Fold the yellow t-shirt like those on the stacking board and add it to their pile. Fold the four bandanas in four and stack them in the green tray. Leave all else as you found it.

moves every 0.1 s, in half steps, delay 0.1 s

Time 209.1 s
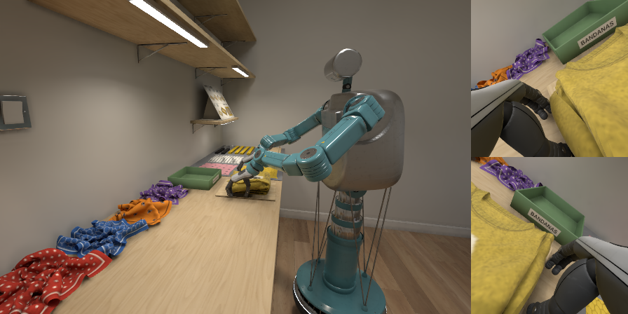C513 R515602569495599487402498520061t515509624i521585625m504585625e590551626 L503605505500599514600502492054t515487624i521419626m504419626e563549432

R498500489 L501498513
R498500491 L502496511
R498498491 L504496511
R498498491 L504496511
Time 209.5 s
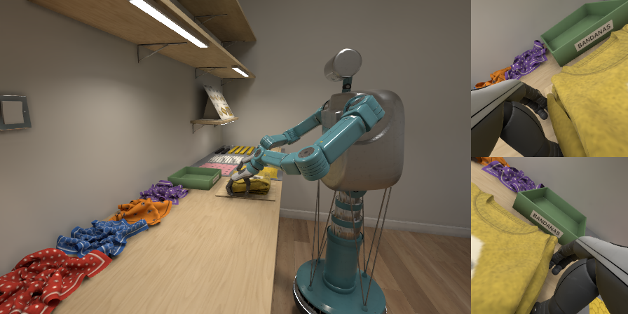C513 R515602567495599487402498520061t515509624i521585625m504585625e589552625 L503605507500599514600502492054t515487624i521419626m504419626e562548433

R498500491 L502496511
R498500491 L502496511
R498500491 L501496513
R497500493 L502494511
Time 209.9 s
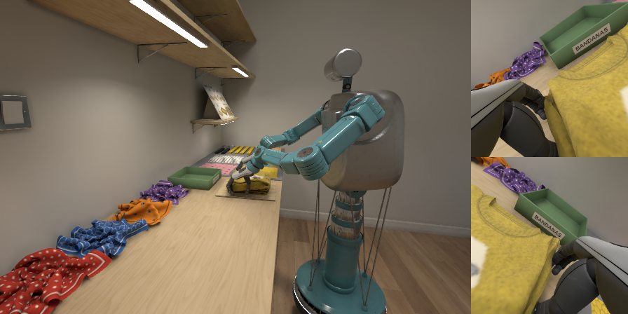C513 R514601565495599487402498520061t515509624i521585625m504585625e588552624 L504604510500599514600502492054t515487624i521419626m504419626e561549435

R497500493 L502494511
R497498493 L502494511
R498498491e491494496 L502494511
R498498491 L504494511
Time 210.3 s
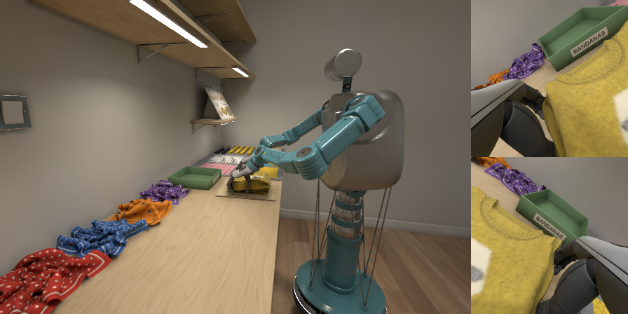C513 R514601564495599487402498520061t515509624i521584625m504585625e587552622 L504603512500599514600501492054t515487624i521419626m504419626e560549436

R500500490 L505494514
R502500500500500500500 L500502498500500500500
Li502502499
Ri502500501 L500504498
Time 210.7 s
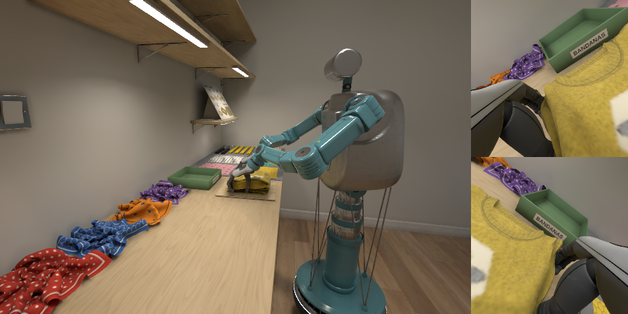C513 R514601564495599487402498521061t514509624i520584625m504585625e586552622 L504602512499599514600502493055t515487624i520417626m504419626e560549437

Ri502500501
Li501501500
hold
hold
Li501500501
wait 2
Ri501500499
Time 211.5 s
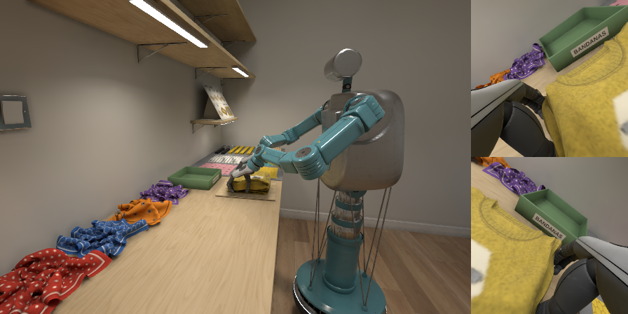C513 R514601564495599487402498521061t515509624i521584625m504585625e586552622 L504603512500599514600501493054t515488624i521419626m504419626e560549437

Li502500500
hold
hold
Li501500500
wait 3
R501500504 L499500494
R503498513 L497500485502502500500
R506496526i501499501 L495498470i500501500
R508494537t500504500i500496500m500497500 L491494459t500497500i499503500m500503500
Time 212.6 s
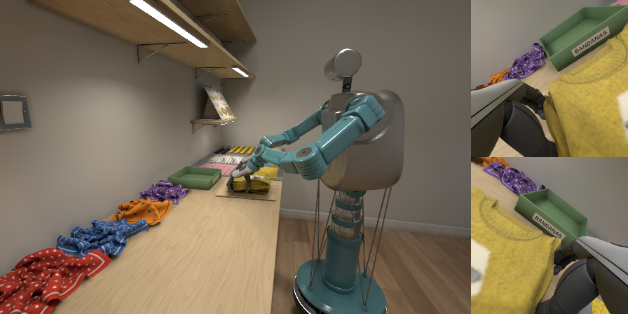C513 R514601565495599487402498520061t515509624i522585625m504585625e587551623 L504603511499599514600502492054t515488624i522419626m504419626e561549435

R508478535t500506500i499494500m500495500 L490478455t500495500m500502500
R508458529 L491462459t501488499i499507499m500505499
R504442519t500501500i499500500m499500500 L493450470t500498500i500502500m500501500
R502436511t500508500i500495500m500498500 L494444482m500501500
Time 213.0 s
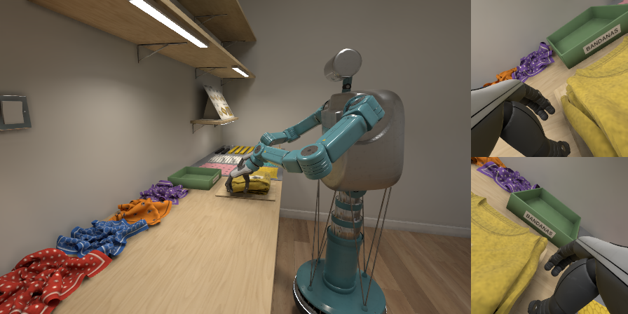C513 R516596571495599487402498520052t515514624i521579625m504581625e590549629 L502598502499599515600502492046t515483624i521422625m504421625e562546428

R501432506t500501500i500498500m500498500 L496442489i500498500
R499432504499498498500t500504500i500497500e485466511 L498440489499500498500t500498500i500503500m500503500e489466487
R499432498498494489500t501509499i500493499m500495499 L500440490498504489500t500498500i500502500m500501500
R500432492498490481500t500504500i500496500m500496500 L500438490496508483500t500492499i500506499m500503499
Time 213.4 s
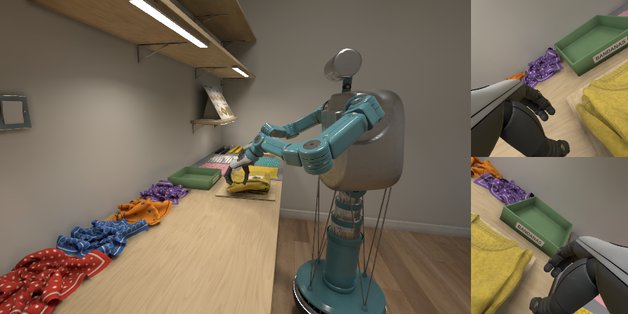C513 R516583573496599487402499520046t515517624i521577625m504579625e588543632 L501586499500599515600501492045t515483624i521423625m504423625e561540425

R500434484499488477500m500495500 L500440492495510478500t499500500i500501500m500501500
R501434480497488477500t500501500i500499500m500500501 L500440492495510478500t500493499i500505499m500503499
R505438472497488479500t500509498i500494499m500498499 L500442492497510479500t500501500i500500501m500501500
R505442468499488479500t500501500i500499500m500499500 L500444492497510479500t500497500i500502500m500501500
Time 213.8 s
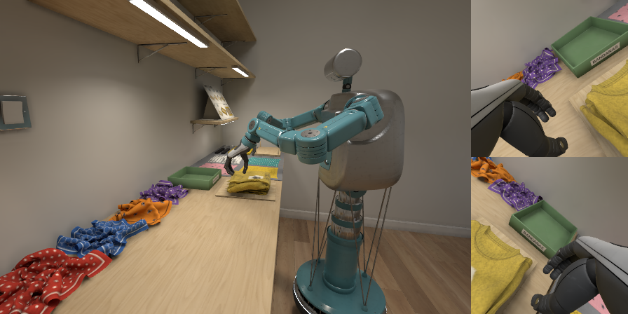C513 R517569570511598486402513512037t515522624i521573625m504574625e581535630 L502574497514598511598487486037t515478624i521427625m504425625e557532425

R505444462499488479500t500497501i500502501m500498500 L499446494497510479500t500502501i500499501m500501501
R504446458498488481500 L501448494496508481500i500499500
R506450456498490481500 L503450495498508483500t500502500m500501500
R507454454498490481500 L503454495498508483500t500501500
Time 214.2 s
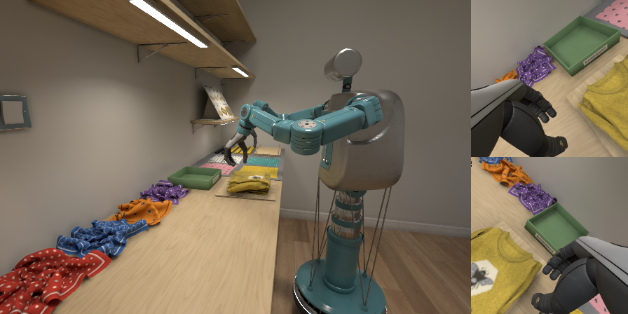C513 R518557563527595486404527503035t515522624i521572626m504573625e573529623 L503562495529595508594473480036t515478624i521428626m504427626e553525428

R506460456497492485500 L503460497498508483500
R505468462499492487500e477472468 L500466498497506487500
R505478472498494491500e484476480 L500476498498504491500
R503486480499496494500e489478487 L502484499497502493500
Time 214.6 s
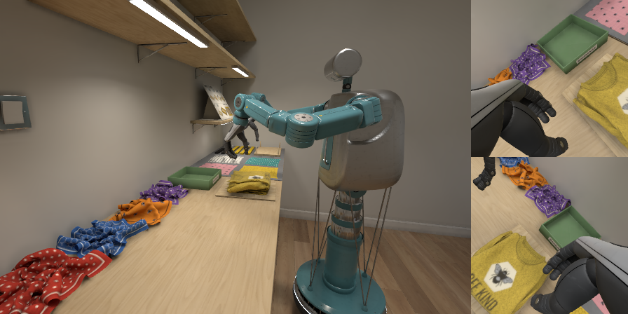C513 R520548554538591487408538497037t515521625i521573626m504572625e566523614 L504553494540592504589462475037t515479624i521427625m504427625e550521431

R502494490
R501496496 L500498500
hold
hold
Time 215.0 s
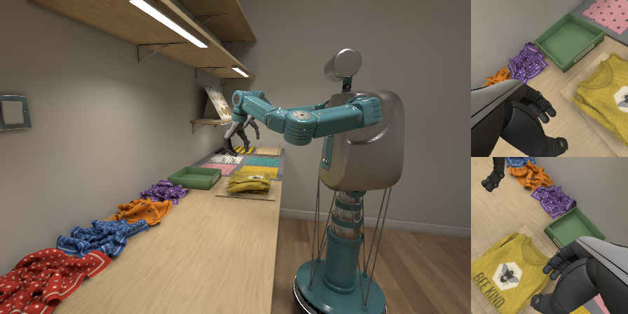C513 R521546551541590488409541495037t515521625i521573626m504572625e565520612 L504551494543590503588459475037t515479624i521427625m504427625e549519433

hold
B501503499
B505511498
B510523496
B516535494
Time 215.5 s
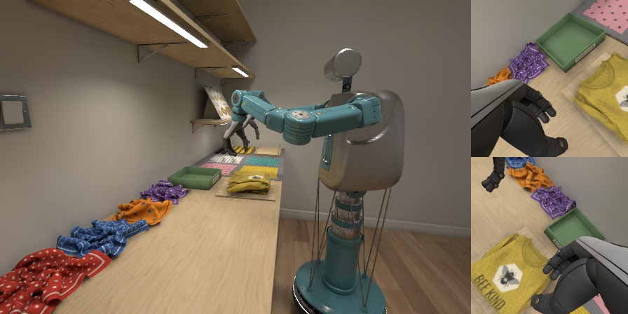C513 R520546549541590487409541496037t515521625i521573626m504572625e564520611 L502551492543590503588459475037t515479624i521427625m504427625e548519431

B520545492
B523552490
B524556489
B525556489
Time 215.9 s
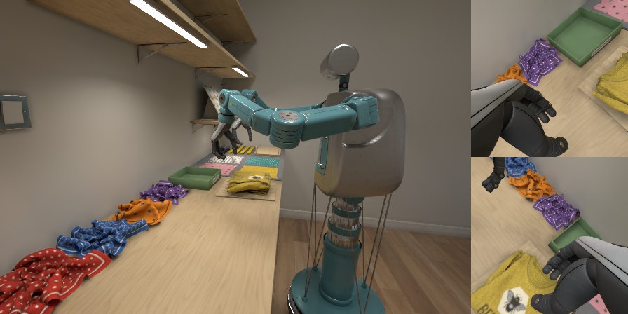C513 R508546533541590486409541498037t515521625i521573626m504572625e555520596 L490551477543590502587459472037t515479624i521427625m504427625e535519416

B524554490
B522550491
B519543492
B515533493
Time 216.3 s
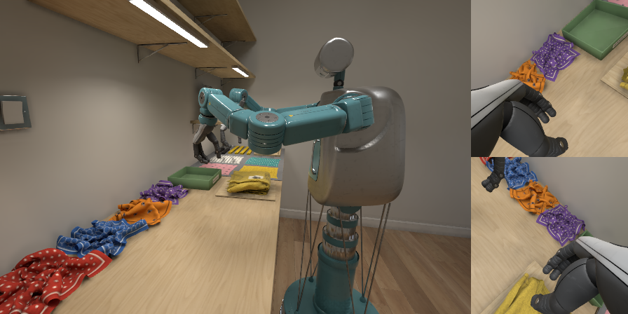C513 R495546515540590485409541501037t515521625i521573626m504572625e544520576 L475551459543590501586459470037t515479624i521427625m504427625e518519397

B509522495
B504510498
hold
hold
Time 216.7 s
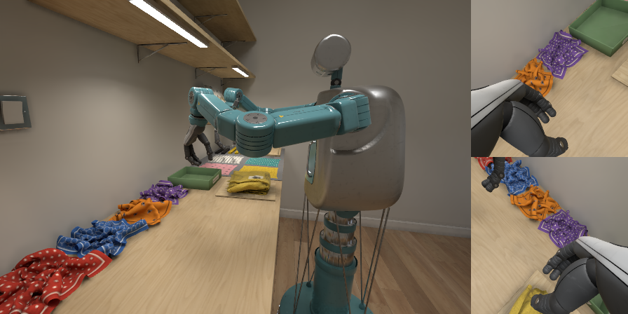C513 R491546509540590485409541502037t515521625i521573626m504572625e539520567 L469551453543590500586459469037t515479624i521427625m504427625e510519389

hold
hold
hold
hold
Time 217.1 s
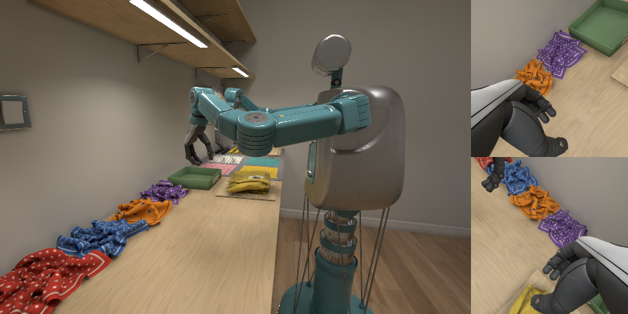C513 R491546510540590485409541502037t515521625i521573626m504572625e539520568 L470551454543590500586459469037t515479624i521427625m504427625e511519390

hold
R500508500e499516498 L500508500e499516504
R498524500e494540492 L498524500e496542507
R498542500e490562491 L498542501e494566509
R498552500e489572493 L498554501e492576508
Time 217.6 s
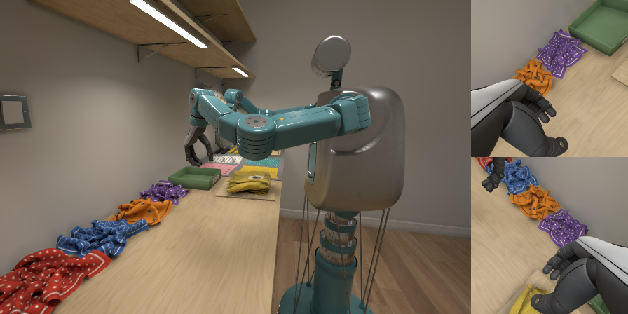C513 R491548510540590485409541502037t515521625i521573626m504572625e539524567 L470553454543590500586459469037t515479624i521427625m504427625e510523390

R500554502500500498500e489572495 L500554500500500498500e492574506
R500548500e489566495 L500548500e490566506
R500544500e488562497 L500542500e491560504
R500542500e488560497 L500542500e491560504
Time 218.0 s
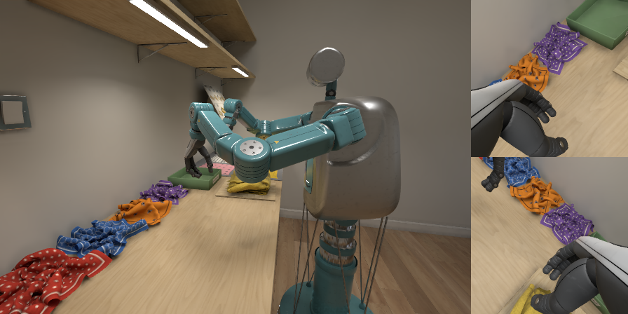C513 R491559510541590485409542502037t515521625i521573626m504572625e536538566 L469564454544590500586459469037t515479624i521427625m504427625e509538391

R500540500e488558497 L500540500e490560506
R500534498e487556495 L502534500e490558506
R502524499500500502500e483550494 L502524500500500502500e488552507
R502508500e489532493 L502508499e492532506
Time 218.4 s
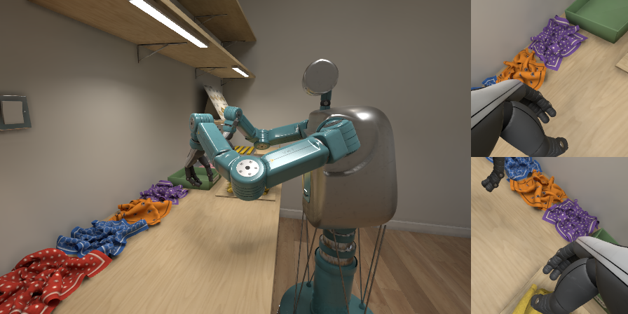C513 R491568510541590485409541502037t515521625i521573626m504572625e534551565 L469573454544590500585459469037t515479624i521427625m504427625e507551392

hold
hold
hold
hold
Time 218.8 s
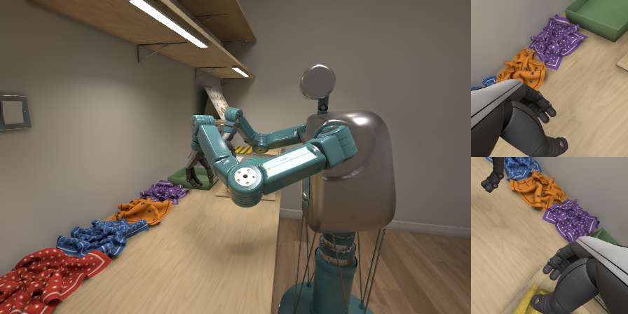C513 R491568510540590484409540502037t515521625i521573626m504572625e532554564 L470573454542591500586460469037t515479624i521427625m504427625e506555393

Rt500501500i500498500 L498502501t500499500i500501500
R493500503501498502500t500506500i500494500m500495500 L496500507500502502500t500495500i500505500m500505500
R482500508501498504500i500494500e500484510 L490500516501502504500e494490507
R468502513503496507500t500505500i500495500m500495500e500474518 L483502529501504506500t500495500i500505500m500505500e489482510
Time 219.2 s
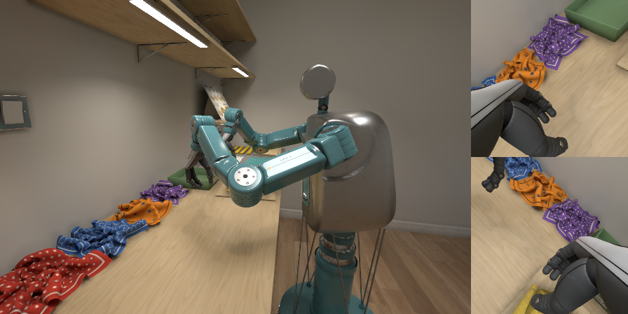C513 R490569510539591485408540502034t515523625i521571626m504572625e532554564 L469574454542591500586460468034t515478624i521429625m504428625e506555394

R457502518504496511500t500503499i500497499m500499500e499466520 L474502539502506511500t500498500i500502500m500501500e487484520
R443504523503494515500t500508498i500494498m500498499e500468518 L468506550503508515500t500492498i500505499m500502499
R434506527502494517500t499501500i500499500m500499500e500478510 L462508557502510517500t500499500i500501500m500501500
R431510529504492517500i500501500 L461512559504510519500t500493499i500505499m500503500
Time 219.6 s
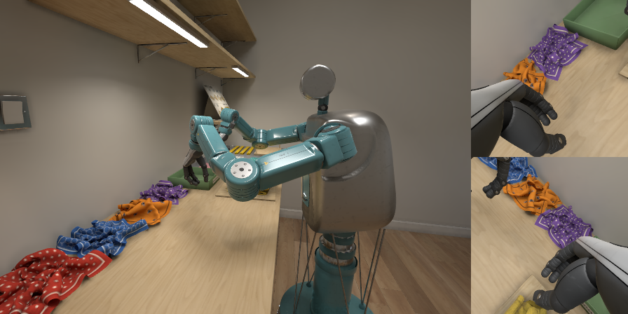C513 R481569513533593488406534499022t516529624i521564625m504567625e532548568 L464574462536593499587466464024t515472624i521434625m504433625e503552398

R432514527506492520500i500503501 L460514556503512521500t500502501i500499501m500501501
R432516525505492522500t500498500 L458516554503512521500i500499500
R434520526505492524500 L458520554505512522500
R435526524507490524500 L459526550505512524500t500502500
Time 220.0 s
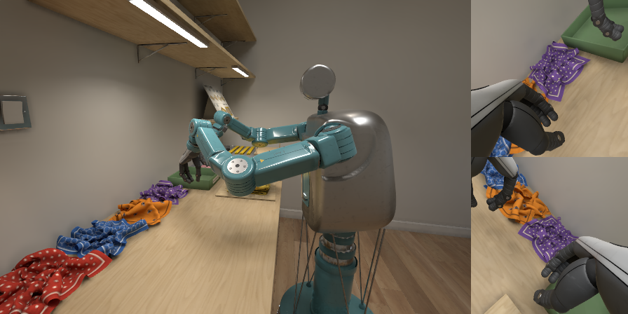C513 R467572519521597493402521495023t515529624i521566625m504566625e532547568 L455577474522597499588479457021t515470624i521435625m504434625e501552407

R437530522507490524500 L458530546504514526500
R440534519506490526500 L457534541504514526500
R444542518507490524500 L459538535505512524500
R451552515505494515500 L461544526503508515500
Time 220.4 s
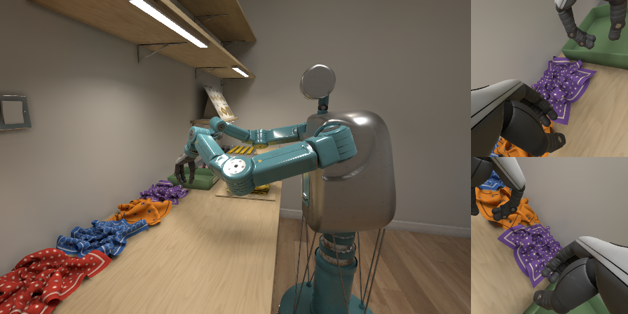C513 R454577524507600497401507489024t515528624i521566625m504566625e532549567 L447582483508600500586493449023t515472624i521434625m504434626e502554412

R458560513 L463550518
R465568508 L467554511
R470570505 L472554506
R479564503 L477550501
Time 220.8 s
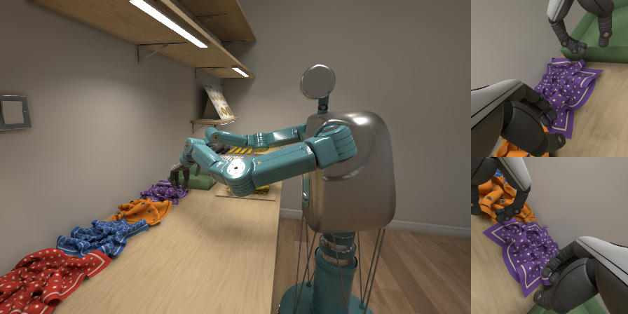C513 R443590527498600500401498485024t515528624i521566625m504566625e532554564 L438593488499600501583501445023t515472624i521434625m504434626e503557418

R485554503 L482544500
R492542500 L488532499
R494530499 L492520498
R496514499 L497510497
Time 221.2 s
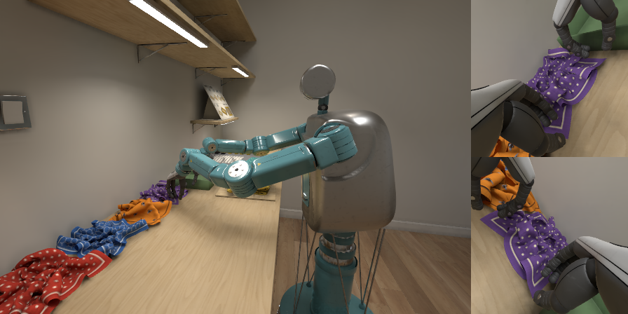C513 R440602528498600500401498486024t515528624i521566625m504566625e531557559 L434602488499600501583501445023t515472624i521434625m504434626e504559421

hold
L500500500500500502500
hold
hold
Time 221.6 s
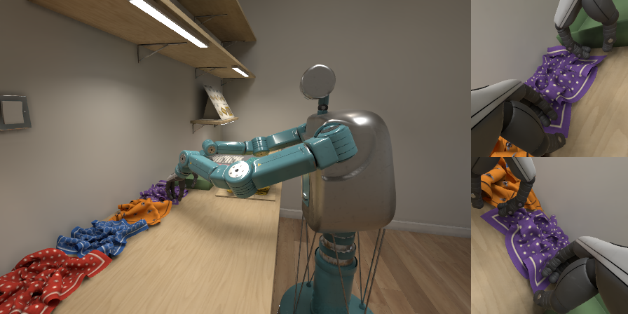C513 R439603527498600500401498486024t515528624i521566625m504566625e531558558 L433603488498600501583502445023t515472624i521434625m504434626e504560421

R500508502 L500510500
R499518504 L500518500
R497522503 L498524501502500500500
R498520501 L498520501
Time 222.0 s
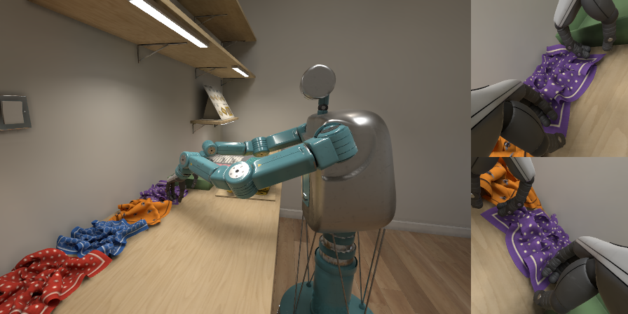C513 R439605528498600500401498486024t515528624i521566625m504566625e532558558 L433605488498600501583502445023t515472624i521434625m504434626e504561422

R498512500 L500512500
R500506500 L500504500
hold
hold
